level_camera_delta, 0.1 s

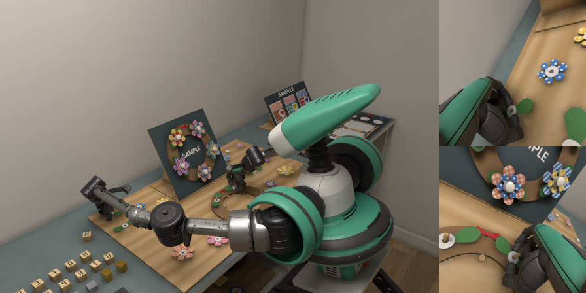R 46 814 1222, -1 100 1, -53 -1 85, 10, tips 17 28 106, 18 63 108, 6 43 71, -10 41 64, -21 39 57. L -420 824 1079, -1 100 2, 14 2 -99, 9, tips 17 -29 106, 18 -63 108, 7 -44 75, -10 -40 66, -22 -39 60. Base. Camera 829, -1 45 89, 100 2 0

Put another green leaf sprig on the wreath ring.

R500500500500500500508t499495500i499507500m500500501r500500500l501500500 L500500500500500500497t500499500i500503500m500500500r500500499l500500499 B500500500
